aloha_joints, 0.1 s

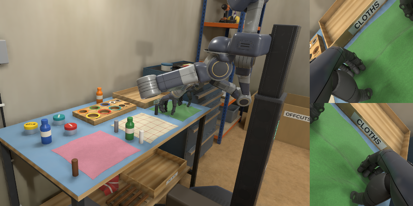R joints 84 28 -109 124 13 -78 25, 393 -143 16, 0 0 -100, 98 21 0, 41, tips 15 18 125, 21 75 126, 4 72 125, -12 71 122, -28 73 109. L joints 33 68 -111 117 23 -77 85, 396 40 15, 0 0 -100, -98 21 0, 39, tips 15 -18 125, 21 -72 126, 4 -72 125, -12 -71 122, -28 -74 110. Torso joints 536. Base. Camera -238 1110 501, 54 -78 -33, -81 -59 7
[0.573, 1.183, -1.938, 2.044, 0.404, -1.346, 1.480, 0.41, 0.015, -0.018, 0.125, 0.021, -0.072, 0.126, 0.004, -0.072, 0.125, -0.012, -0.071, 0.122, -0.028, -0.074, 0.110, 1.473, 0.485, -1.901, 2.169, 0.220, -1.362, 0.434, 0.43, 0.015, 0.018, 0.125, 0.021, 0.075, 0.126, 0.004, 0.072, 0.125, -0.012, 0.071, 0.122, -0.028, 0.073, 0.109, 0.536, 0.000, 0.000, 0.000]

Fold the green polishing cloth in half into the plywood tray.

[0.574, 1.182, -1.940, 2.040, 0.405, -1.343, 1.478, 0.22, 0.015, -0.023, 0.125, 0.021, -0.068, 0.126, 0.004, -0.069, 0.125, -0.012, -0.069, 0.122, -0.028, -0.071, 0.110, 1.473, 0.484, -1.902, 2.162, 0.221, -1.360, 0.433, 0.31, 0.015, 0.027, 0.123, 0.021, 0.068, 0.125, 0.004, 0.067, 0.125, -0.012, 0.067, 0.122, -0.028, 0.069, 0.109, 0.536, 0.000, 0.000, 0.000]
